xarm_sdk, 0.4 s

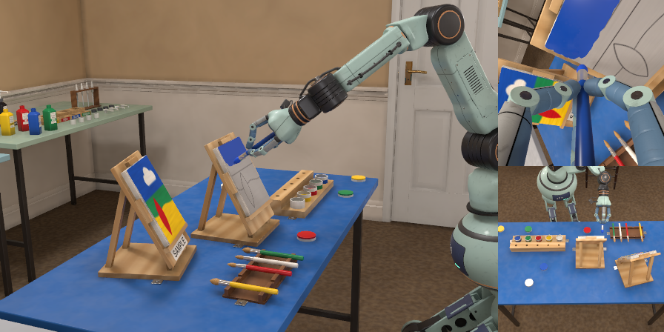R 602 150 266, 76 -23 -61, -59 15 -79, 5, tips 0 -9 145, 11 6 145, -10 5 145. Base. Camera 427 1634 608, 12 -96 -25, -99 -12 -1
arm.set_servo_cartesian([602.5, 150.0, 266.1, -127.5, -1.3, -106.0])
arm.set_gripper_position(33)
arm.move_thumb(0.0, -9.0, 144.9)
arm.move_index(10.6, 6.0, 145.4)
arm.move_middle(-9.6, 5.3, 145.2)
base.move(0.0, 0.0, 0.0)

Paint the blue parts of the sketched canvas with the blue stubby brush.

arm.set_servo_cartesian([620.3, 144.2, 256.7, -127.3, -1.2, -106.0])
arm.set_gripper_position(0)
arm.move_thumb(-1.0, 0.9, 138.9)
arm.move_index(-9.5, -3.0, 132.4)
arm.move_middle(10.4, -3.7, 131.2)
base.move(0.1, 0.0, 0.0)
